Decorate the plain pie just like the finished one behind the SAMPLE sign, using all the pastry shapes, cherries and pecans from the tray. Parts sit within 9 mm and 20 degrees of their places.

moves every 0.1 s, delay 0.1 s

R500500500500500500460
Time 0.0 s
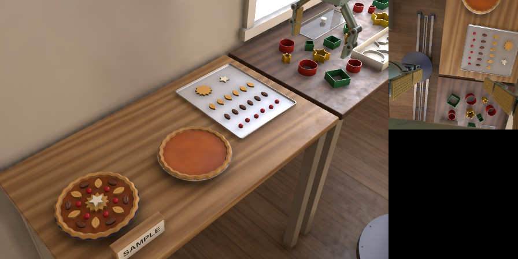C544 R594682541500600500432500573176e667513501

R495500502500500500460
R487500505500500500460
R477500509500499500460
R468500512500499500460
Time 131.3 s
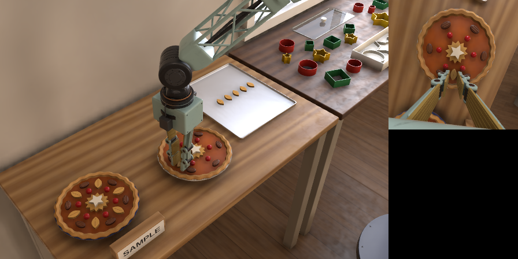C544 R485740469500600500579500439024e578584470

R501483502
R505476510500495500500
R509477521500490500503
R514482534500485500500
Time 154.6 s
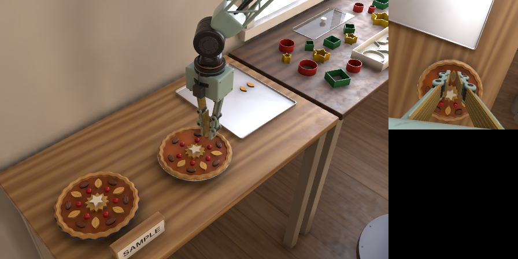C544 R507735498500600500579500439019e590567488

R500509500
R500512500
R500511500
R500507500
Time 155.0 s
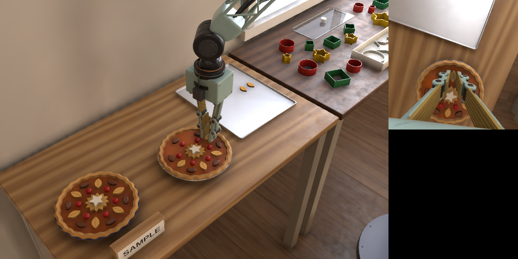C544 R507738498501600500579499439019e588570488

R500504500500500500505
hold
hold
hold
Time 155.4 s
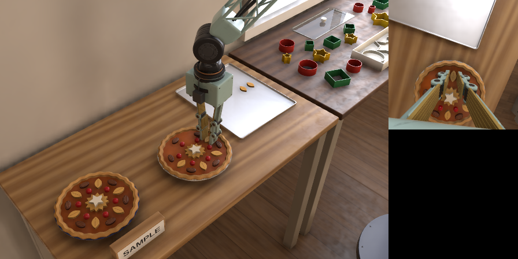C544 R507740498501600500579499439024e588570488

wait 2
R500493500
R501485501
R504478509500495501500
R508477518500490500504
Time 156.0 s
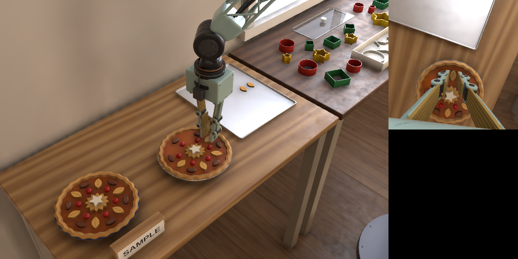C544 R507735499500600500581500441024e591567488

R513481530500485500500
R517487539500482500500
R520493545500480499500
R520496545500480499500
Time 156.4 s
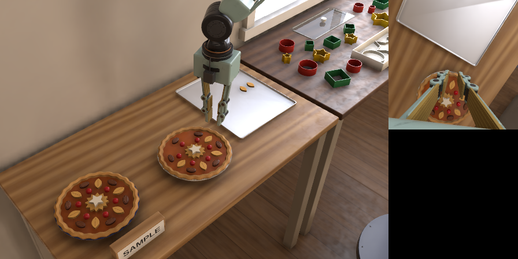C544 R514729514499600500593501463028e597561497

R519498544500480499500
R520498544501480499500
R520500545501481499500
R520500544501481499500
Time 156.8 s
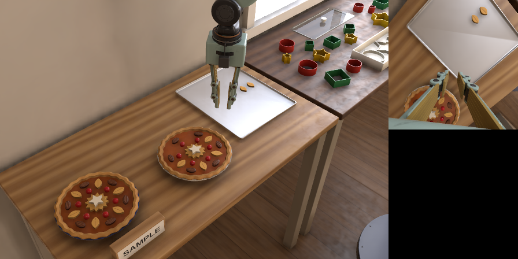C544 R522728533500600499600500491028e601559509

R520500545501480500500
R520500545501480500500
R520501545501481499500
R519503545501481499500
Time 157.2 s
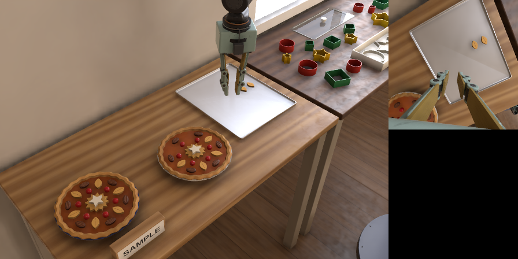C544 R530728552499600499598501519028e606558520

R519505544501480499500
R520507543501480500500
R518512540501480500500
R516517537502481500500
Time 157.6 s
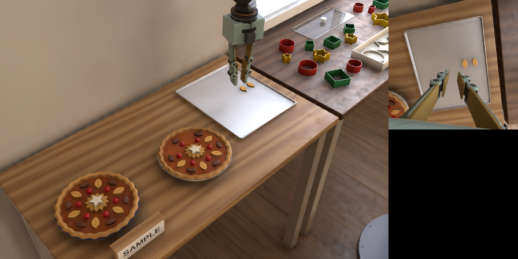C544 R537731569500600499588501547028e609561532

R511520527502483500500
R508520517501485500500
R504516508501490499500
R501511503502494500500
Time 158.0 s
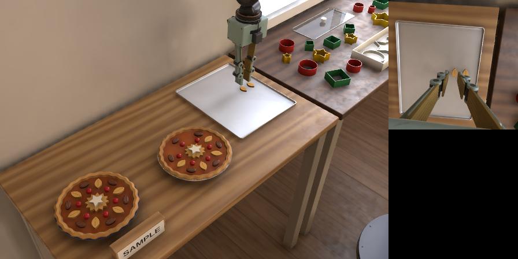C544 R541739578500600499576501565028e608566538

R499505500
hold
R500500500
hold
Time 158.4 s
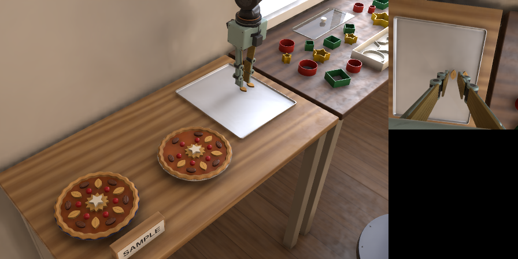C544 R541740578500600500575500566028e608567538

R500502500
R501508500
R501515500
R501516500
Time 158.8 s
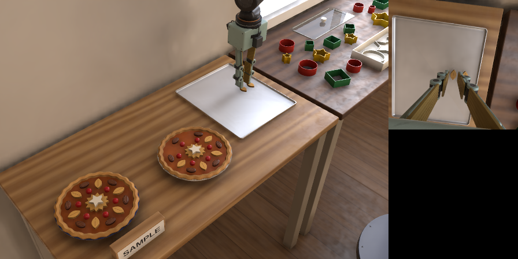C544 R541743578500600500575500566028e607568539

R500513500
R500507500500500500500
R500505500
hold
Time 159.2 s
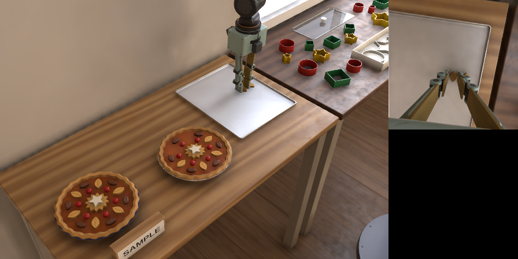C544 R541747578500600500575500566028e605571540

hold
R500500500500500500489
hold
hold
hold
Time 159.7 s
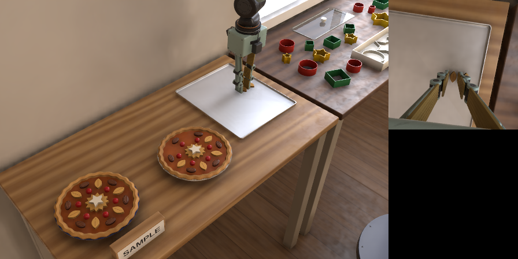C544 R541747578500600500575500566020e605571540

hold
hold
R500491500
R499480499
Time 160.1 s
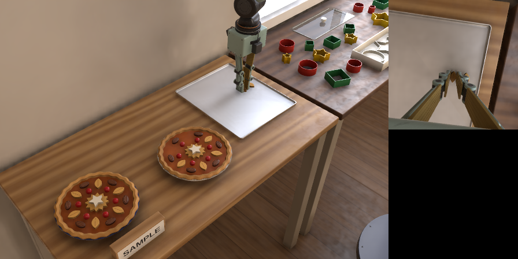C544 R541747578500600500575500566019e605570539

R496469494500501500500
R490465487500503500500
R482468474500504500500
R474474463500505499500
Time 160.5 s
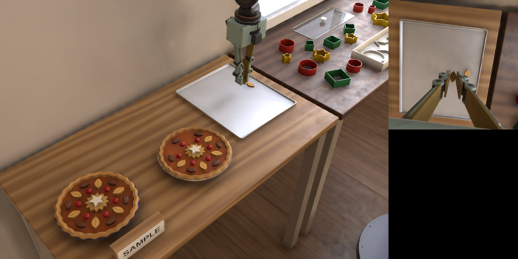C544 R537733572499600500577500564019e609562533

R468483455500505499500
R466490453499505499500
R466495452499505500500
R465499452499505500500
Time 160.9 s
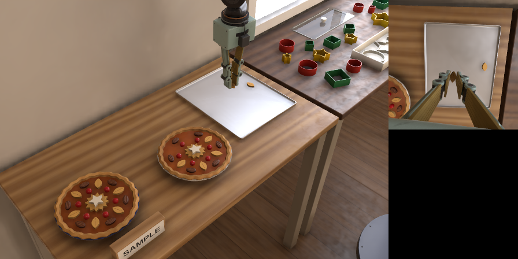C544 R524728553500600501582499558019e603562520

R466501452499505500500
R466501453499505501500
R467501452499505501500
R466500451499506501500
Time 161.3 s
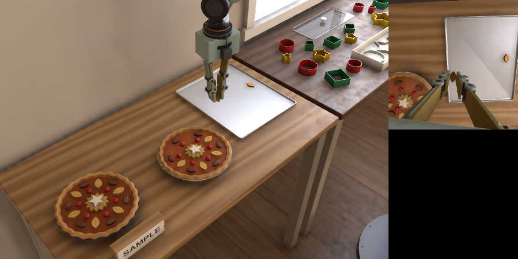C544 R511728533501600501586498551019e595566508

R466501452499506501500
R467503453499505501500
R468505454499505502500
R469507457499505502500
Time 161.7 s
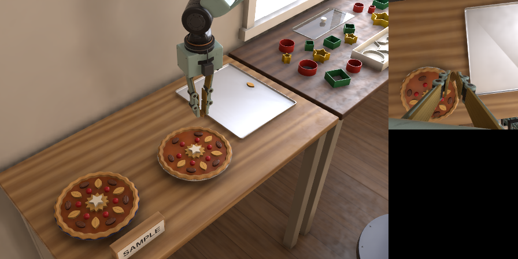C544 R497729513501600501590498544019e588572496

R475511465499505502500
R481512474499504501500
R489512485
R494510493499501502500
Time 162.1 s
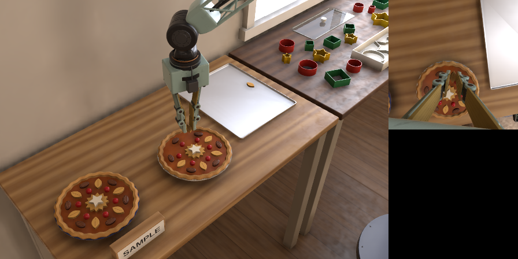C544 R489733501502600501592498539019e582579489

R499506499
hold
hold
hold
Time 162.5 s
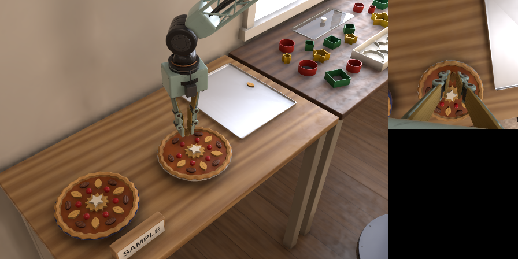C544 R489735501500600500592500538019e582579489

R500504499
R500509499
R500512499
R500512500
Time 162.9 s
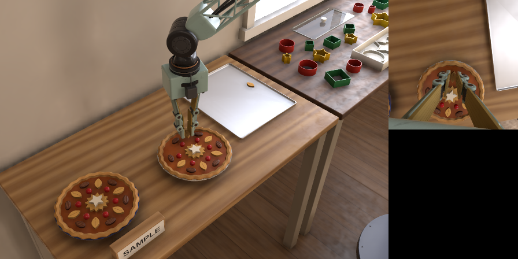C544 R489738501500600500592500538019e581581489

R500508500
R500504500500500500505
hold
hold
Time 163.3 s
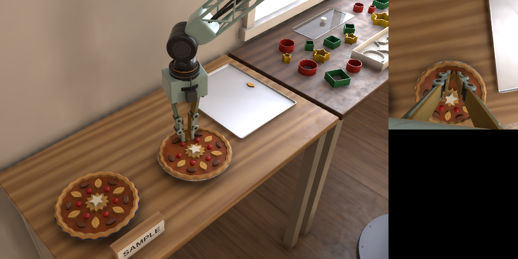C544 R489740501500600500592500538024e580582489

hold
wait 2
R500491501
R502482502
R508476511500499500500
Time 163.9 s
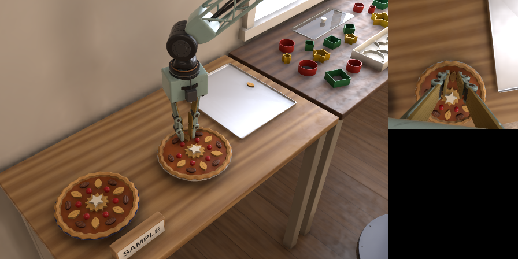C544 R489736501500600500592500538024e582580489

R516478521500497500505
R524483533500495500500
R531487541500494499500
R533493545500494499500
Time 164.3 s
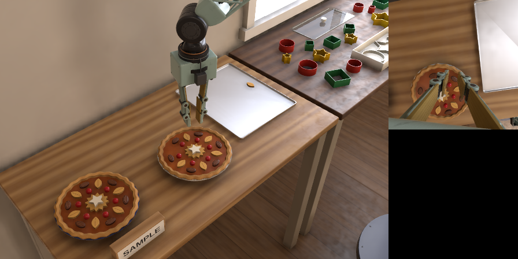C544 R498729513499600500590501544029e589570496

R534497546500494499500
R534498545500494499500
R534500546500494498500
R534500546500494498500
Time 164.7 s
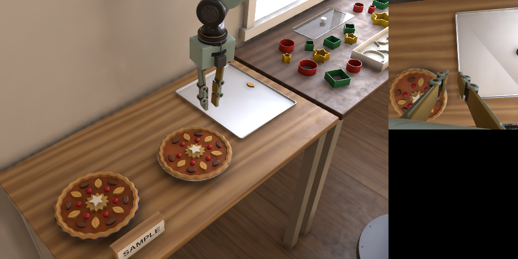C544 R511728533499600499586501552029e597564508

R534500546501494499500
R534500546501494499500
R534500545501494499500
R534500546501494498500
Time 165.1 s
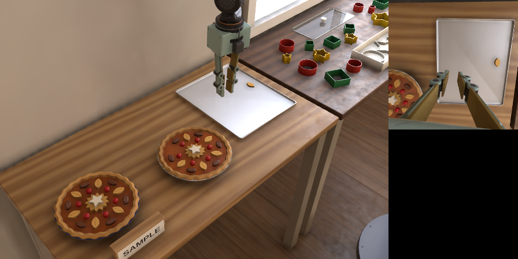C544 R525728552499600499581502559029e604560520

R534500545501493498500
R533504545501493499500
R533506545501494499500
R532511543501494499500
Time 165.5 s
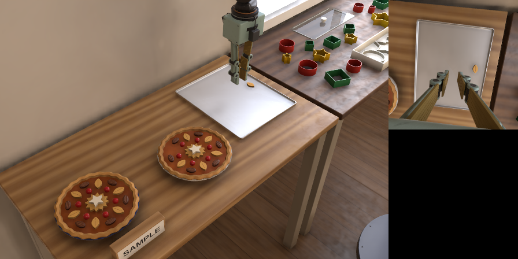C544 R539729571499600499574501567029e611559532

R529516538501494499500
R522521529501495499500
R513521519502496499500
R506519509502497499500
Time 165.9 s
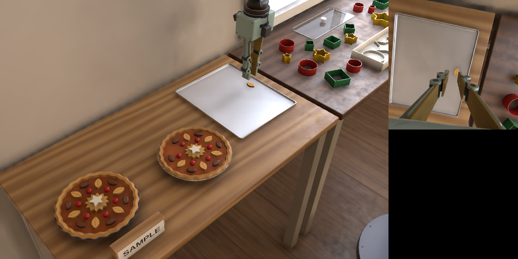C544 R548737584499600499569501572029e613563542

R503513502
R500506501
hold
hold
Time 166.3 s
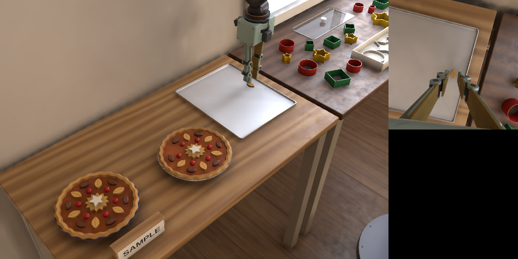C544 R549740585500600500568500573029e612565543

R500500499
R500500499500499500500
hold
R500504500
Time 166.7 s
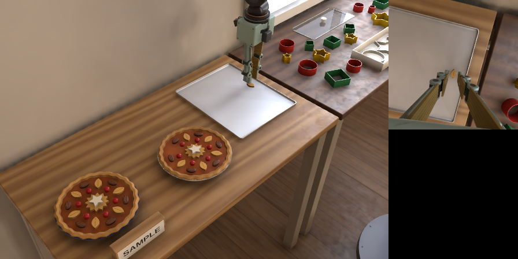C544 R549740584500600500567500574029e612565543

R501511500
R501516500
R501516499
R500511499
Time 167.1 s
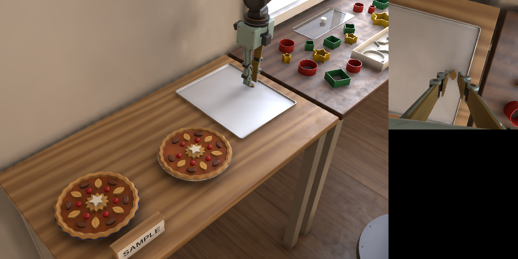C544 R549746584500600500567500574029e610568544

R499506500
hold
R500501500
R500500500500500500488
R500500500
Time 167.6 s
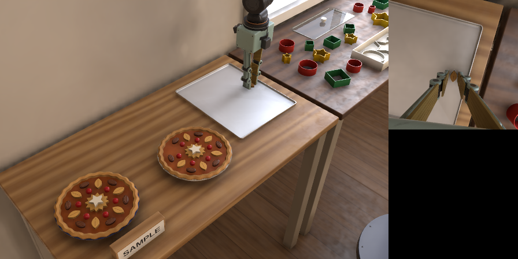C544 R549747584500600500567500574029e609569544

hold
hold
hold
hold
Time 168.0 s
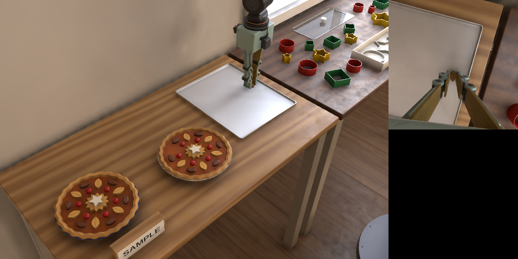C544 R549747584500600500567500574019e609569544

R500492500
R500482499
R497471495500498500500
R492467489500496500500
R483469477500495500500
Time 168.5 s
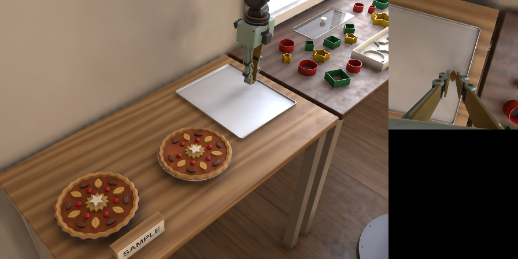C544 R548739583500600500566500575019e613563540

R474473466500494500500
R469482459500493499500
R467489457500492499500
R467495457499492499500
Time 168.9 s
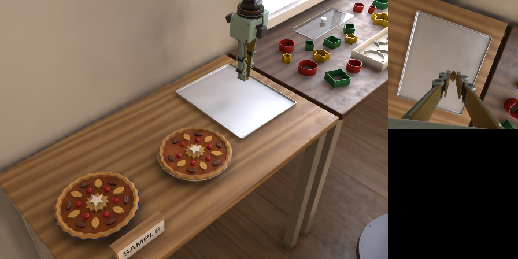C544 R538729569500600501559499581019e609559528

R467499456499493500500
R467500456499493501500
R467500455499493501500
R466500456499493501500
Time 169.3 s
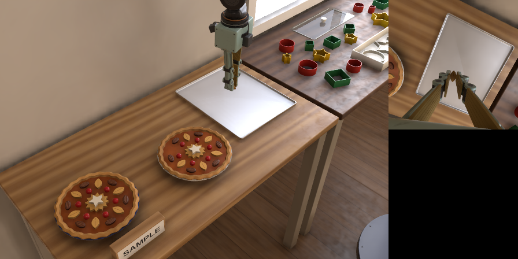C544 R524728550501600501550499587019e602562517

R466500456499492501500
R467500456499492501500
R467500456499493501500
R467500456499493501500
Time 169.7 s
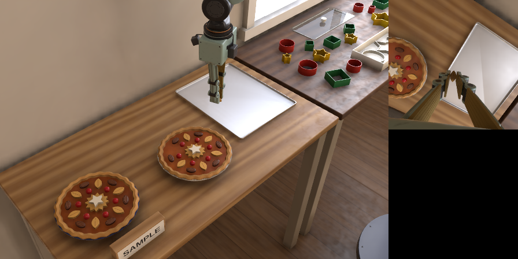C544 R511728532501600501540499591019e595566505

R466500456499493501500
R467501456499493501500
R466501456499493501500
R467502456499492501500
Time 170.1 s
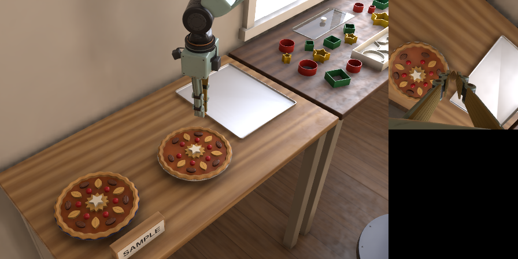C544 R497728513501600501531499595019e587572494

R467503457499492501500
R468505458499493502500
R470507460499493502500
R475511468499494502500
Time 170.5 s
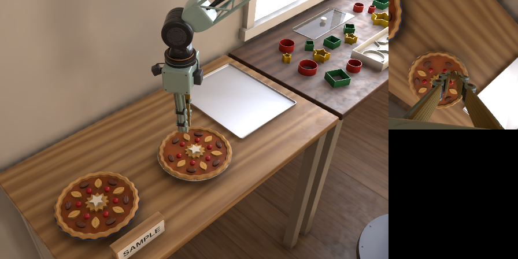C544 R484729495501600501521499598019e580581484

R482512476499495502500
R489511486499496502500
R495510494
R498506500499499501500
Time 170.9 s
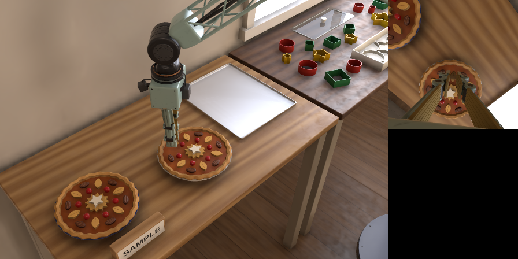C544 R477734486501600501514499599019e577587479

hold
R500499500
hold
R500501500
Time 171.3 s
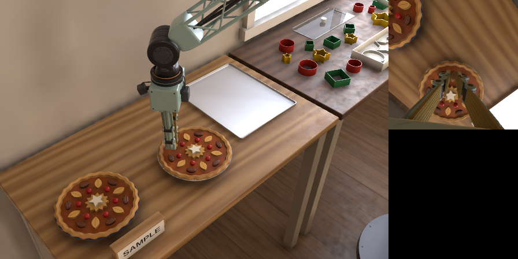C544 R477735486500600500513500599019e577587480

R501505500
R502509500
R502511500
R501511500
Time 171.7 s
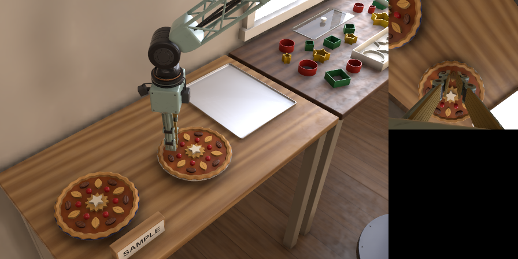C544 R478737486500600500513500599019e576588480

R500508500
R500505500500500500505
hold
hold
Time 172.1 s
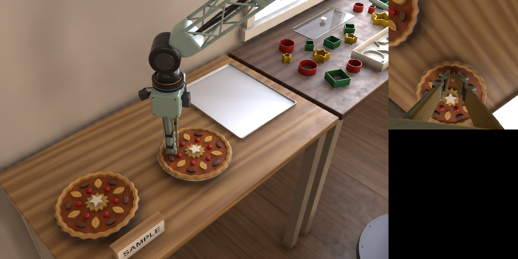C544 R478740486500600500513500599024e576589480

hold
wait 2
R500491500
R500481500
R502467503
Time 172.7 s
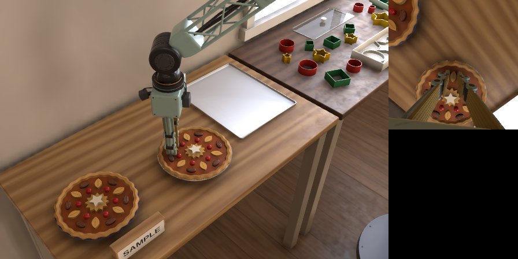C544 R478738486500600500513500599024e577587480

R505461507500500500540
R512455516500500500540
R518454524500500500540
R524459532500500499540
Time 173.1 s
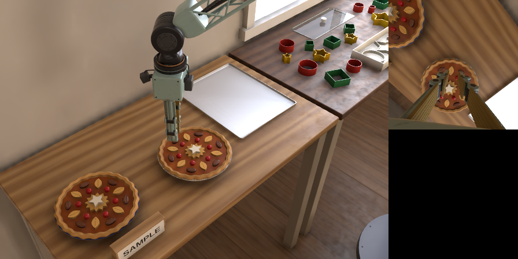C544 R481721490499600500513500599043e585574483

R527465537500500498540
R530472542500500498540
R532476544500500498540
R532480543500500498540
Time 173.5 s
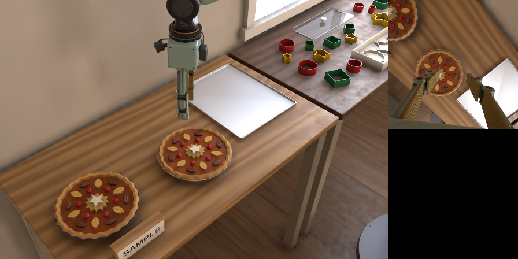C544 R492707506499600500513500599100e595561492

R530484542500500498540
R526488536500500498540
R521492529500500498540
R514496519
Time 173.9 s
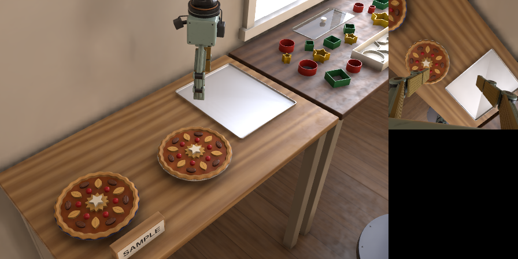C544 R504701523499600499513501599157e603554500

R508498511
R503499505
hold
hold
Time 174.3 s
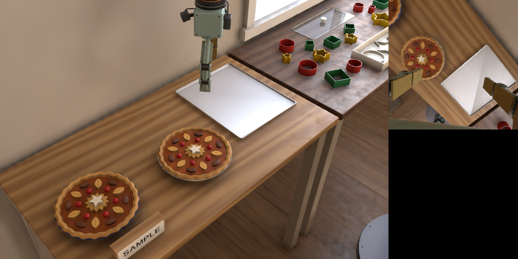C544 R507700527500600499513501599176e604553502

R500500500501500500500
hold
hold
hold
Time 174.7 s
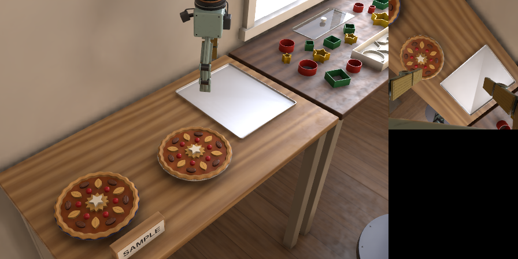C544 R507700527500600500513500599176e604553501

hold
hold
hold
hold
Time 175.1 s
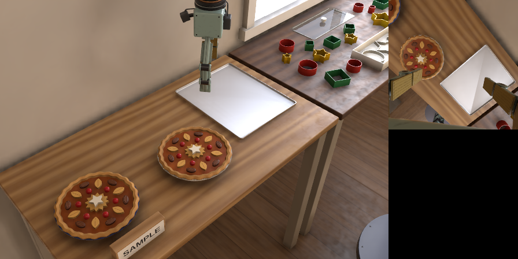C544 R507700527500600500513500599176e604553501

hold
hold
hold
hold
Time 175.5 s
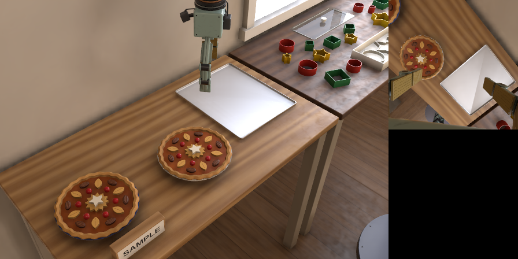C544 R507700527500600500513500599176e604553501

done
